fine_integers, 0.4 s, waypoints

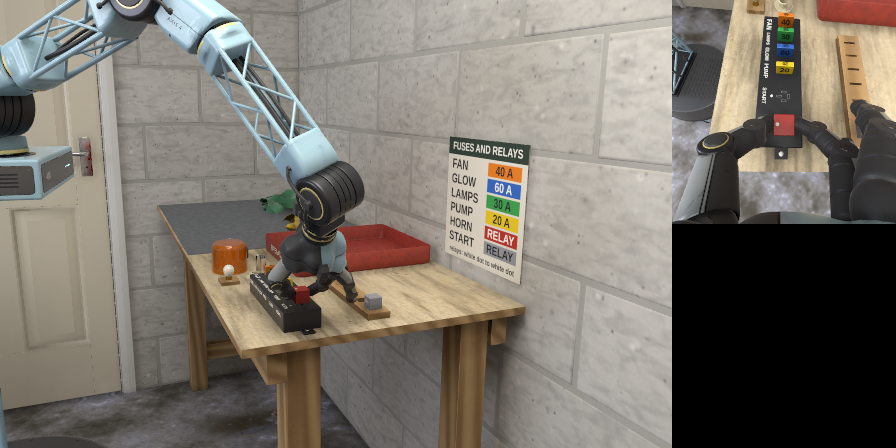R 660 -323 74, -5 63 -77, 99 12 3, 21, tips 0 -23 175, 30 95 176, 0 21 177, -30 95 176. Base. Camera 466 -1390 434, 23 95 -21, 97 -24 0
65963,-32279,7383,-16905,-19369,-6422,2095,0,-2329,17480,3034,9519,17567,0,2096,17676,-3034,9511,17600,0,0,0

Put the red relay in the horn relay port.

65879,-32269,6984,-16915,-19365,-6415,637,0,-1564,17217,3034,9455,17595,0,1003,17274,-3034,9616,17608,-7,0,1
